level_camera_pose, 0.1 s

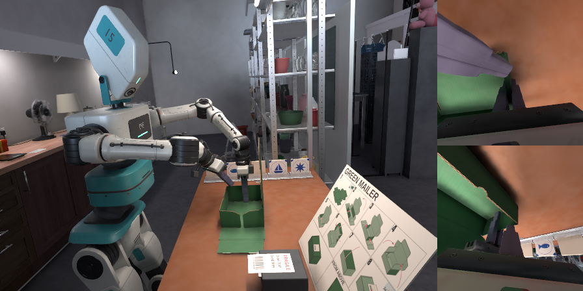R 15 457 1183, 51 77 39, -61 0 79, 0. L 80 536 1179, 2 100 0, 14 0 99, 9. Base. Camera 552, -2 23 97, 100 8 0
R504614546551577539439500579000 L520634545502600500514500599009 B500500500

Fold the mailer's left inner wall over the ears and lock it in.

R504620545549579537439500580000 L520633544500600500514500599001
